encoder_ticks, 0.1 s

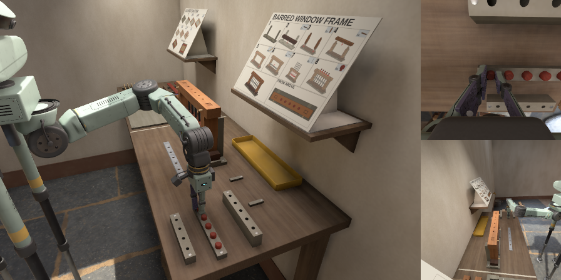R joints -18 102 94 102 -101 -83 -84, 647 -278 37, 0 0 -100, 1 -100 0, 17. Torso joints 607. Base. Camera 444 -871 622, 33 81 -48, 93 -38 0
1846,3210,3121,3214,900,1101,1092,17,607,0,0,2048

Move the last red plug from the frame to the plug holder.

1845,3210,3121,3214,900,1101,1092,27,607,0,0,2048
